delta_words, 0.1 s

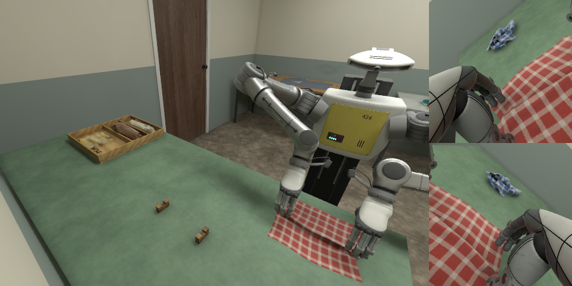R 283 535 490, -2 100 -1, -56 -2 -83, 52, tips 13 17 134, 25 85 136, 7 85 135, -11 86 131. L 444 541 368, -1 100 -2, 62 2 78, 54, tips 13 -17 134, 24 -87 136, 6 -88 135, -11 -88 131. Base. Camera 1410, 1 50 87, 100 -3 0

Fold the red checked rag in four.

R right 3 down 9 near 2 tipaway 0 open 7t499495500i500504500m500504500r500505500 L right 4 down 4 away 2 tipaway 0 close 4t500496500i500502500m500501500r500503500 B500500500
